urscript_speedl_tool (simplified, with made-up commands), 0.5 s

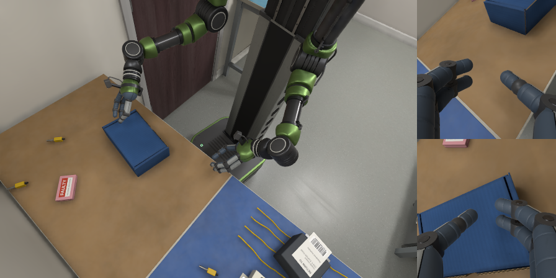R -270 692 495, -37 77 -52, -47 32 82, 21, tips 0 -20 145, 12 19 147, -12 19 147. L 96 699 329, -85 50 -18, 5 41 91, 34, tips 0 26 145, 12 -25 146, -12 -25 147. Base. Camera 1620, 8 85 51, 100 -10 0

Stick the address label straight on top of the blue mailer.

right: speedl(in_tool([0.030, -0.020, 0.025, 0.01, -0.29, 0.09]), a=5)
right: rq_move(213)
right: set_thumb([0.000, 0.000, 0.000])
right: set_index([0.000, 0.000, 0.000])
right: set_middle([0.000, 0.000, 0.000])
left: speedl(in_tool([-0.171, -0.084, -0.138, 0.23, -0.07, 0.39]), a=5)
left: rq_move(187)
left: set_thumb([0.000, 0.000, 0.000])
left: set_index([0.000, 0.000, 0.000])
left: set_middle([0.000, 0.000, 0.000])
set_base([0.000, 0.000, 0.000])
